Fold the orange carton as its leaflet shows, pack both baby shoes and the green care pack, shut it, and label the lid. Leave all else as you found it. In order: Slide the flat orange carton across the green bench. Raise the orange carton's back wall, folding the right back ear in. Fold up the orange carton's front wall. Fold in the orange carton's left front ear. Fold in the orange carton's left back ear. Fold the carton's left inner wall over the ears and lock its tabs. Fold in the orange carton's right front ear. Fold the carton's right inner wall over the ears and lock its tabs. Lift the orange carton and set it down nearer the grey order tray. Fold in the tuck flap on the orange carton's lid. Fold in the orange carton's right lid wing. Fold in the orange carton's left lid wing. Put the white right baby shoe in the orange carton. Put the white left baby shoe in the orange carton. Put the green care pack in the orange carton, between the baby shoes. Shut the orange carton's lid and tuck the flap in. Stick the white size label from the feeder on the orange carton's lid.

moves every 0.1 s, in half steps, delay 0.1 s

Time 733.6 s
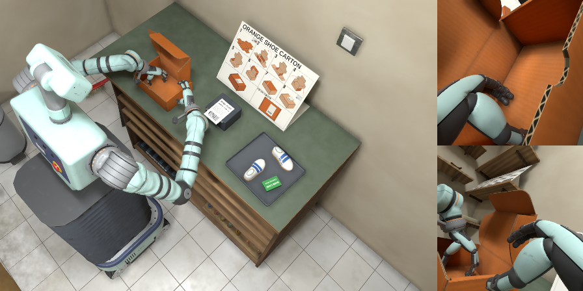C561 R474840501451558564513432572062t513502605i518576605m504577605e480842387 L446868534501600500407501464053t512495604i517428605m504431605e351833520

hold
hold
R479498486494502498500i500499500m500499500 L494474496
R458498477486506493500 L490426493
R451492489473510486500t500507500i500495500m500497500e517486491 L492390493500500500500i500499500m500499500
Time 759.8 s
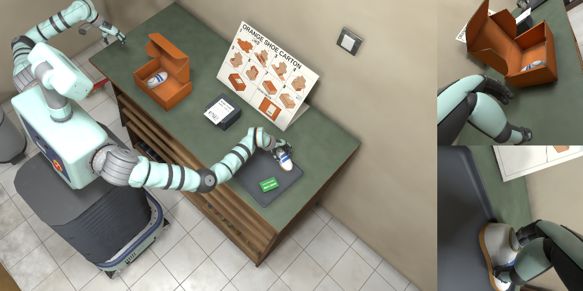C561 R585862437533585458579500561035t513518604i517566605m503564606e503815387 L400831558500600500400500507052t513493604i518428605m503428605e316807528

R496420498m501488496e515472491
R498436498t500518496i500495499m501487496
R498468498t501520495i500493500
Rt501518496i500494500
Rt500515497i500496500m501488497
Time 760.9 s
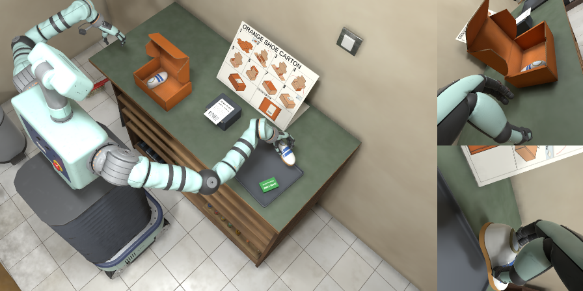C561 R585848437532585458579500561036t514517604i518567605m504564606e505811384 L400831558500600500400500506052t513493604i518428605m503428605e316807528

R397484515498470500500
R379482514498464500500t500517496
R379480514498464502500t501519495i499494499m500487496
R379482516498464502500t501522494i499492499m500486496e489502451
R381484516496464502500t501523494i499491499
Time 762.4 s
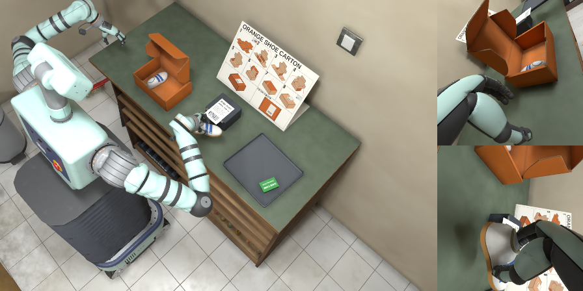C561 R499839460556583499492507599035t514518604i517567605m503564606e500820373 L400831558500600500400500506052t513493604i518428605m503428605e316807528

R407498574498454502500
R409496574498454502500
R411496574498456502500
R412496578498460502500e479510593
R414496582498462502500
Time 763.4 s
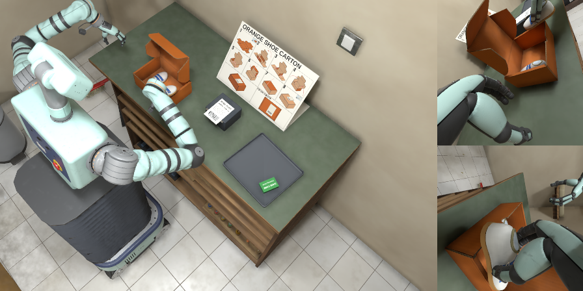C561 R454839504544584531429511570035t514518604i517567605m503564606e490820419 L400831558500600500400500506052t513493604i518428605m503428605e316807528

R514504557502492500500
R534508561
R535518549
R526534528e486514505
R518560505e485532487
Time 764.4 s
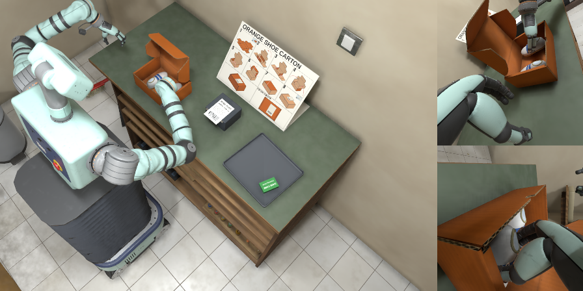C561 R462862518542584533426511566035t514518604i517566605m503564606e483828420 L400831558500600500400500506052t513493604i518428605m503428605e316807528

R500512496
Rt498516496i500496499
R502504498t499520495i500494499m501487496
Rt500522494i500493499
Rt500518496i500494499m501489497
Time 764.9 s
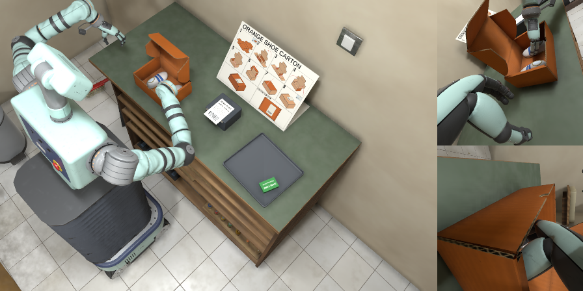C561 R462864518542584534426510566035t513516605i516566605m503563605e483828419 L400831558500600500400500506052t513493604i518428605m503428605e316807528

R502504498t500506499i500498500m501496499
R502506498t500499500i500501500m500501500
R500502498t500499500i500502500m500502500
R496490500t499499500i500503500m500503501
R486444499t499499500i500503500m500502500
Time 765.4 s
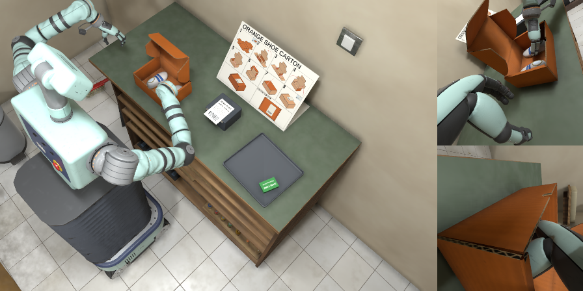C561 R462865518542584534426510566040t514514605i516567605m503565605e482828419 L400831558500600500400500506052t513493604i518428605m503428605e316807528

R476404494t499494500i500506500m500505500
R471404486t500489500i501510500m500510500
R472422474t500485500i501512500m501514500
R473442458i501509500
R474458444i501504500
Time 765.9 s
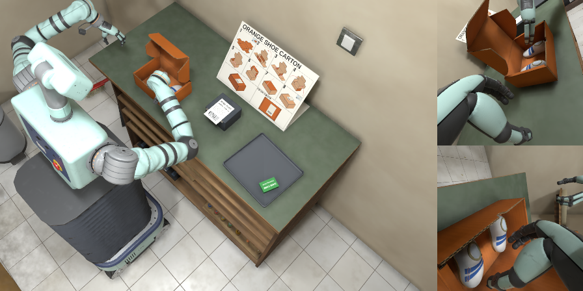C561 R455844513542584534426511566067t513500605i517581605m503579606e487822422 L400831558500600500400500506052t513493604i518428605m503428605e316807528

R494470437500502502500
R519480433500506502500i500499500
R547490423500508502500e533506430
R572494415502510502500e537506406
R582494412502512502500e537498394
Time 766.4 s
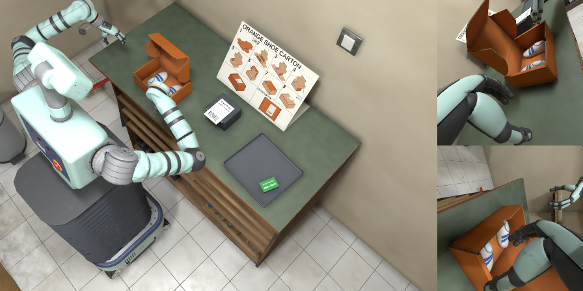C561 R462839494543584533429508570071t513497605i517581605m504581605e495823405 L400831558500600500400500507052t513493604i518428605m503428605e316807528

R584496410500512502500e534488390
R586496412500512502500e528482388
R590496416502512500500
R592496418502512500500
R592498418502512502500
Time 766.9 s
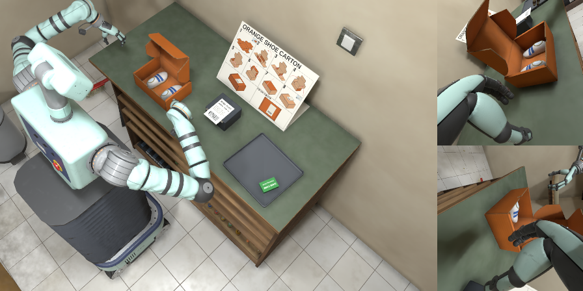C561 R484839473545584530436506577071t513497605i517581605m504581605e501820380 L400831558500600500400500506052t513493604i518428605m503428605e316807528

R592498418502512502500e493464397
R592498420500512500500e489462405
R592500422500510500500e486458415
R592502422502510500500e481460423
R593510424502510500500e478468436
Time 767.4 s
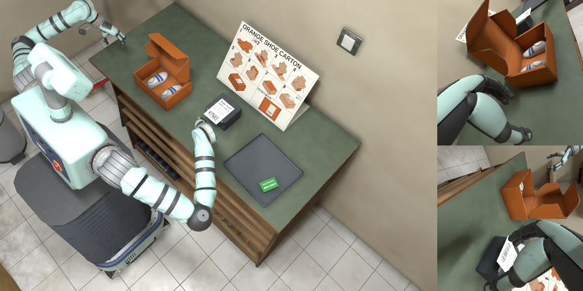C561 R512839449546585527445503583071t513497605i517581605m504581605e498806347 L400831558500600500400500507052t513493604i518428605m503428605e316807528

R593518426500510500500e477478450
R593520426500508500500e479490462
R593520428500508500500
R593522428500508500500
R591522428500508500500
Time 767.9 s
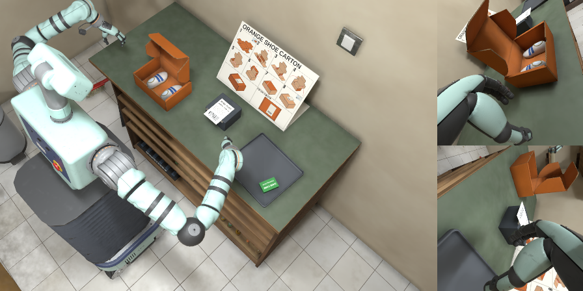C561 R538845429547585525451502587071t513497605i517581605m504581605e493803338 L400831558500600500400500506052t513493604i518428605m503428605e316807528

R591524428500508500500
R591524430500508500500
R587522432500506500500
R581520437500506500500
R568516451500506500500
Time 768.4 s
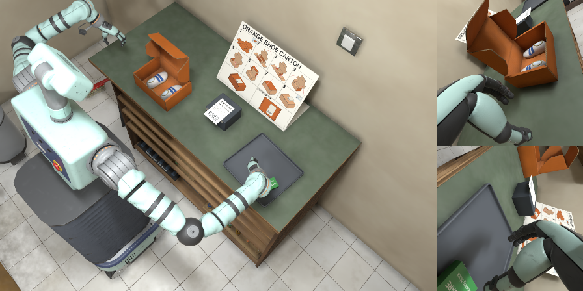C561 R563851410547585523457500590071t513497605i517581605m504581605e493808341 L400831558500600500400500506052t513493604i518428605m503428605e316807528

R549510463
R523506480498502498500
R504500494
R498498500
R498498500500502500500
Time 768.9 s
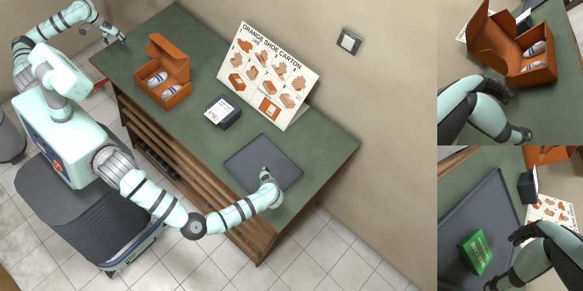C561 R570853405548585522458500591071t513497605i517581605m504581605e495809345 L400831558500600500400500506052t513493604i518428605m503428605e316807528

hold
R498496502500504502500t500497500i500504500m500503500
R498496502503524508500t500492499i500506500m500509500
R500496502507546517500i500506500m500508500
R498496502509554521500i500505499
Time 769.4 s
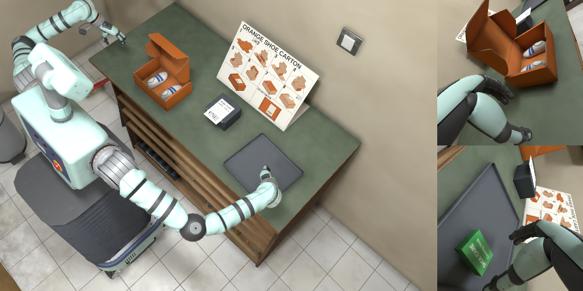C561 R570853405546588515476496597081t513491604i518587605m504588606e494808342 L400831558500600500400500506052t513493604i518428605m503428605e316807528

R498498504509556521500
R500498502509556521500
R500498502508556523500
R500498502508556523500
R500496502509556521500
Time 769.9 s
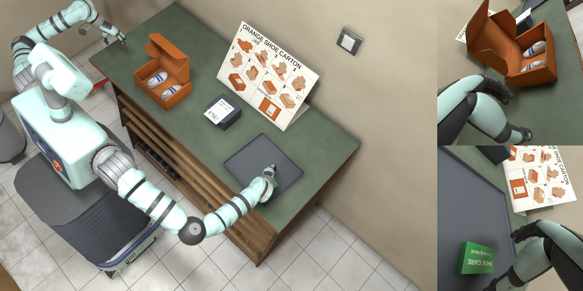C561 R570854406533595502526489596081t513490603i518589604m504589606e494803339 L400831558500600500400500506052t513493604i518428605m503428605e316807528

R500496502509556521500
R500496502509558521500
R500498500508558523500
R502498500508558523500
R502498500509558521500
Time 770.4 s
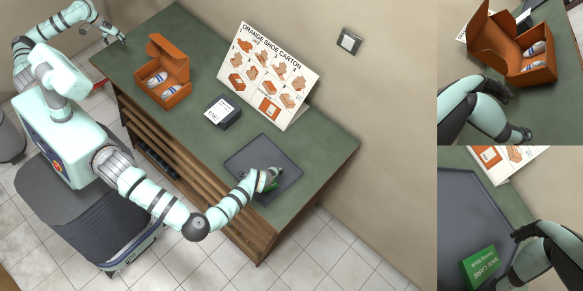C561 R570854406510599497577494564081t513490603i518589604m504589606e497796341 L400831558500600500400500506052t513493604i518428605m503428605e316807528

R500496500509552519500
R500496500505532512500
R498498500502512504500
hold
R498496498
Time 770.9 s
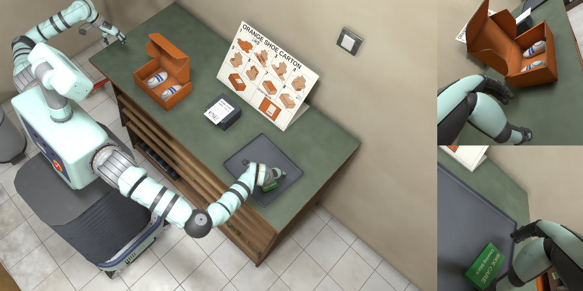C561 R570855406500600500591500542081t513490603i518589604m504589606e499797343 L400831558500600500400500506052t513493604i518428605m503428605e316807528

hold
hold
R498524498t500501501i500499501m500499500
R498550498
R498550498
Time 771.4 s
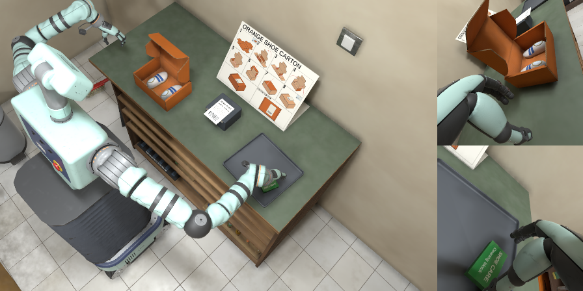C561 R570858406500600500591500542081t513490603i518589604m504589605e498798343 L400831558500600500400500506052t513493604i518428605m503428605e316807528

R498538498
R498524498
R496512500
R498504500
hold
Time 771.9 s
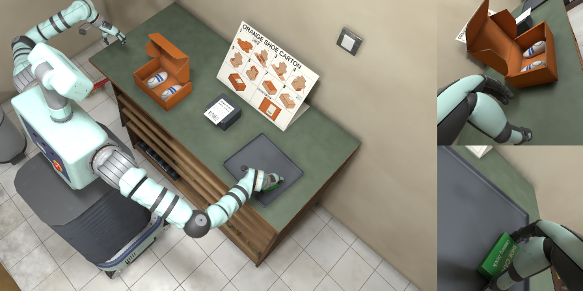C561 R570867406500600500591500542081t513491603i517586605m504589605e498805345 L400831558500600500400500506052t513493604i518428605m503428605e316807528

hold
R498496498
Rt500503501i500499500m500498500
Rt500509501i500493500m500492500
Rt500512501i500490500m500489500
Rm500489499
Rt500497500i500505500m500488500
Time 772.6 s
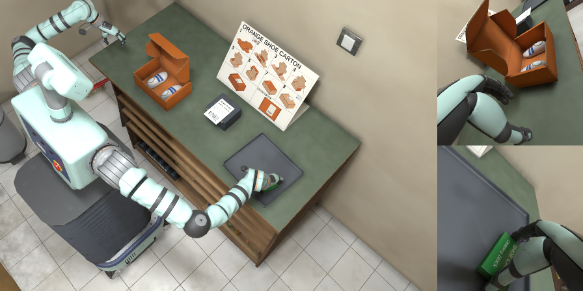C561 R570867406500600500591500542069t513498606i517579606m504580605e498805345 L400831558500600500400500506052t513493604i518428605m503428605e316807528

Rt500499500i500498500m499500500
Rt500511502i500491500m500499500
Rt501526502i500483500m500498500
Rt501526502i500486500m500494500
R498490500t501524500i500483500m500492500
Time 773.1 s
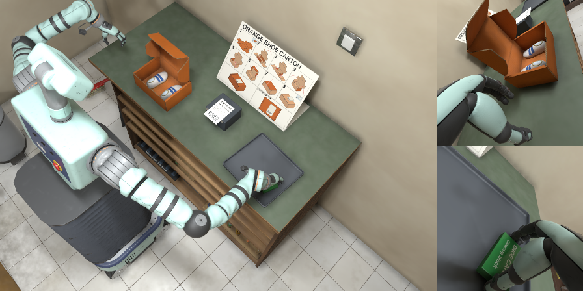C561 R570867406500600500591500542065t513500606i518578606m503579605e498805345 L400831558500600500400500506052t513493604i518428605m503428605e316807528

R498482500t501522500m500491500
R498460498m500491499
R498440500
R498426500
R498424500
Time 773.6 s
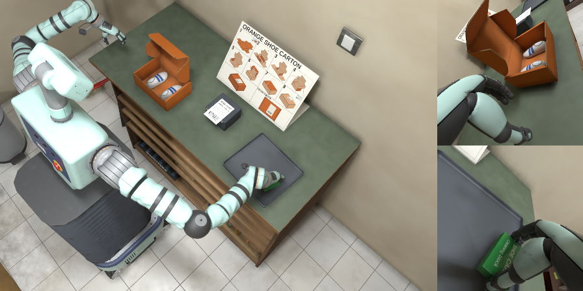C561 R570858406500600500591500542064t513501606i518577606m503578605e498797343 L400831558500600500400500506052t513493604i518428605m503428605e316807528

R498450500
R498482498
hold
hold
R458490529500496500500
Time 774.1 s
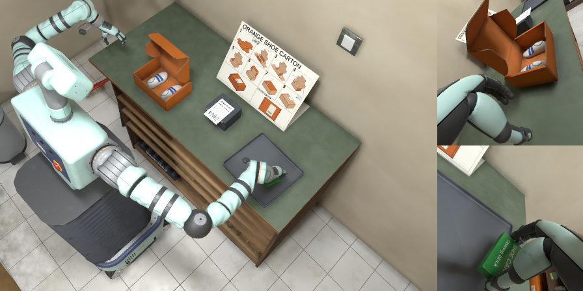C561 R570849406500600500591500542064t513501606i518577606m503578605e499794342 L400831558500600500400500506052t513493604i518428605m503428605e316807528

R416482560500494500500
R401476571500492500500
R401476571500492502500
R401480571500492502500
R403480571500492502500
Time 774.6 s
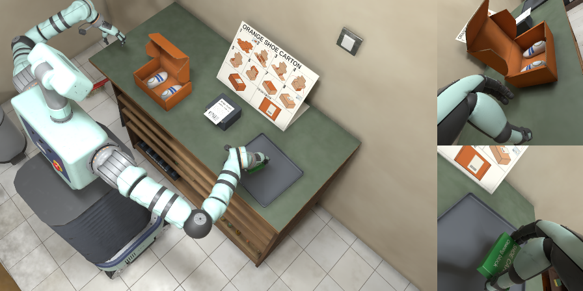C561 R551846420501600500588500547064t513501606i518577606m503578605e499792342 L400831558500600500400500506052t513493604i518428605m503428605e316807528

R403478571500492502500
R401478571502492502500
R403478569502492500500t499522500i499483500m501492500
R403478571500492500500
R403482573500490502500
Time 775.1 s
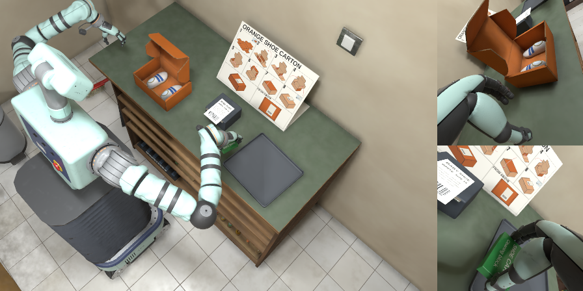C561 R522840442501600500585500553064t512501606i518577606m504578605e504800356 L400831558500600500400500506052t513493604i518428605m503428605e316807528

R405488574500490502500
R407494574500492502500
R407496576500490500500t502522500
R407496576500490500500e492536612
R408498576502490502500
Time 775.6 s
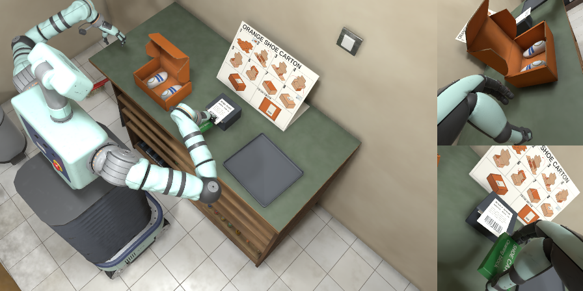C561 R496839463500600499579500561064t512501606i518577606m504578606e506810384 L400831558500600500400500506052t513493604i518428605m503428605e316807528

R408498578502490502500
R408498576500492500500
R410498578500492500500
R412496582502492500500
R414496582502494500500
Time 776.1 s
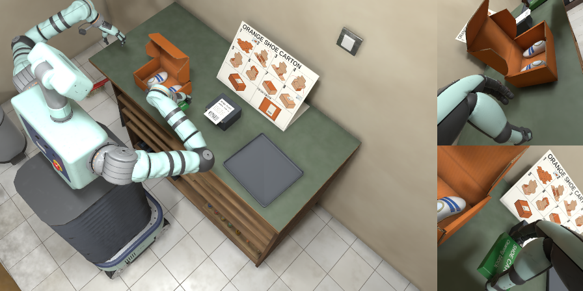C561 R471839486500600499574500567064t512501606i518577606m504578606e497813415 L400831558500600500400500506052t513493604i518428605m503428605e316807528

R416496582502494502500
R418496582502494502500
R420496579
R439498570502496500500
R464500562t503522500m500492499
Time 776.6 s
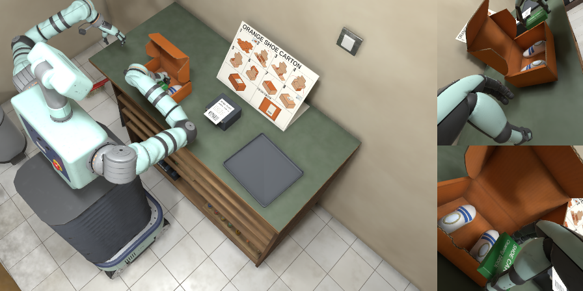C561 R449839509500600498571501570064t512501606i518577606m504578606e479810439 L400831558500600500400500506052t513493604i518428605m503428605e316807528

R496506558504498502500
R520512556504498502500
R529524544
R526538530
R517564515
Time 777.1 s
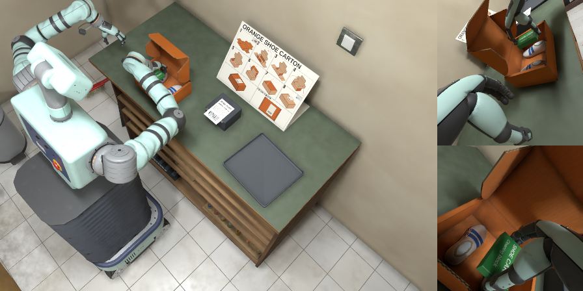C561 R449844524500600499570501571064t514500606i518577606m504577605e473808444 L400831558500600500400500506052t513493604i518428605m503428605e316807528

R510584503t500522500
R504580496
R504564496
R504544496
R502528496
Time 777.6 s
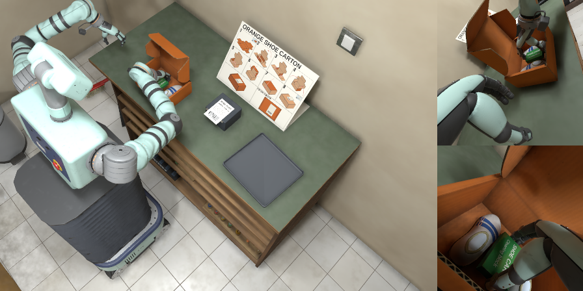C561 R451864525500600499570500571064t514500606i518577606m504577605e470815442 L400831558500600500400500506052t513493604i518428605m503428605e316807528

R500514496t499522500
R500502496
hold
hold
hold
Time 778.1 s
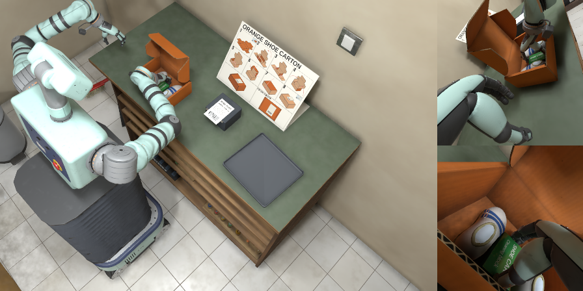C561 R451867525500600500570500571064t513501606i518577606m504578605e469816442 L400831558500600500400500506052t513493604i518428605m503428605e316807528

hold
hold
R502496496
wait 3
R500498498t500511501i500491500m500496500
R500500498t501500500i500499500m500499500
R500496498t500499500i500501500m500501500
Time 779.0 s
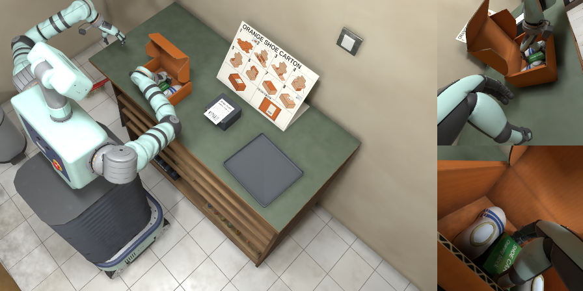C561 R451867525500600500570500571066t513499605i518577606m504578605e470816441 L400831558500600500400500506052t513493604i518428605m503428605e316807528

R500484496t500499500i500502500m500502500
R496444494t499499500i500502500m500503500e512478507
R491406489e517468509
R484400477e518474505
R475412462i500503500m500503500
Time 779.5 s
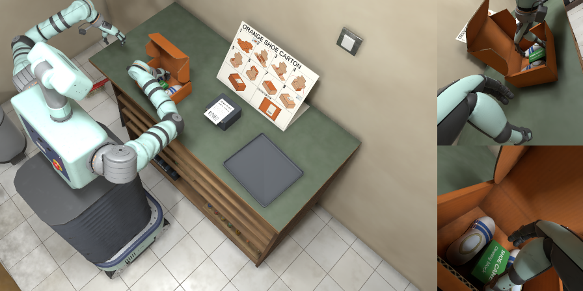C561 R449851523500600500570500571071t512497605i518580606m504581605e473811442 L400831558500600500400500507052t513493604i518428605m503428605e316807528

R473420452500500502500t500499500m500503500
R478424448503502508500i500503500e521490491
R491414455509502519500t501498500e541466489
R502398466514502529500i500501500e551456484
R510388471518504535500
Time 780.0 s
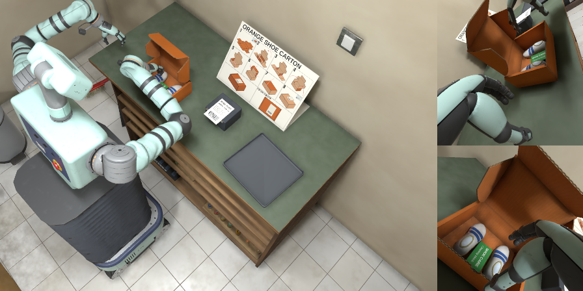C561 R445828512487599508570504571076t513495605i518584606m504584605e482806439 L400831558500600500400500507052t513493604i518428605m503428605e316807528

R514386473517504537500
R515394479518504535500
R517406487516504531500
R526428504512502525500e511494491
R538450525511502519500
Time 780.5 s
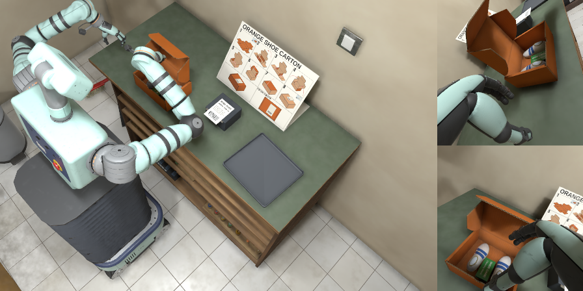C561 R448803509461589523570513570077t513495605i518584606m504584605e491799434 L400831558500600500400500506052t513493604i518428605m503428605e316807528

R557462548509502517500
R572468565509502515500
R573484569507502511500
R568502565506502506500
R556514554
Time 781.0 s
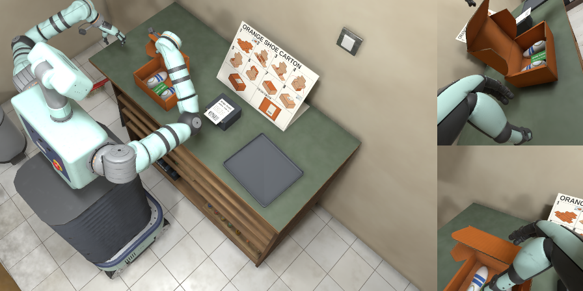C561 R466797527449581529569519570077t513495605i518584606m504584605e488798437 L400831558500600500400500506052t513493604i518428605m503428605e316807528

R545518539
R525512520
R508504505
hold
hold
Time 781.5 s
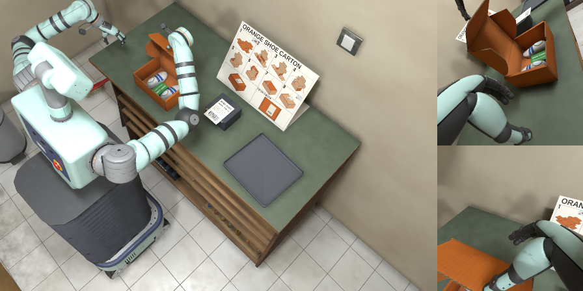C561 R472800533449581530569518570077t513495605i518584606m504584605e487798438 L400831558500600500400500506052t513493604i518428605m503428605e316807528

R500522498t500501500i500498500m500497500
R502544500t500507500i500492500m500492500
R500542498t500511500i500489500m500488500
R500530496i500490500m500489500
R498526496t499508500i500497500m500495500
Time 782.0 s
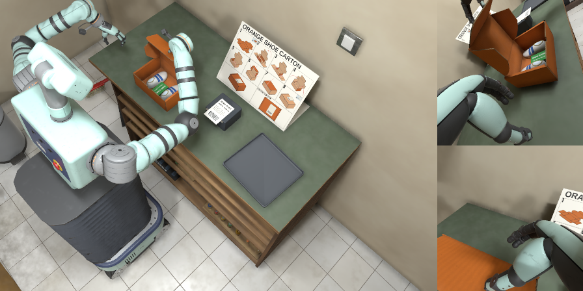C561 R473808533449581530569518570057t514504605i518574606m504573605e486803437 L400831558500600500400500506052t513493604i518428605m503428605e316807528

R498526496t499502500i500496500m500497500
R496526494t499503500
R496526494
R498524494
R495520492502500498500
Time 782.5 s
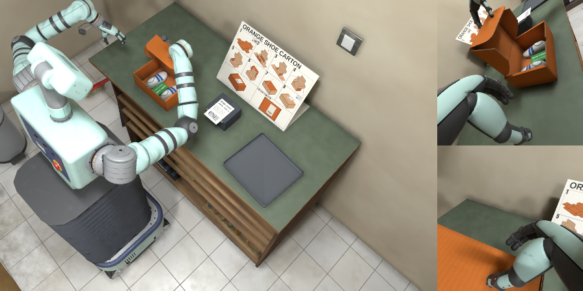C561 R472816532449581530569518570052t514506605i518570606m504570605e485808435 L400831558500600500400500506052t513493604i518428605m503428605e316807528

R483520481509500493500t499500500e495536484
R472520470515500487500t499504500i500497500m500498500
R467522462519500481500t498506500i500496500m500497500
R463526459522500477500t498506500
R463530461522500477500t498506499i500496499m500497499
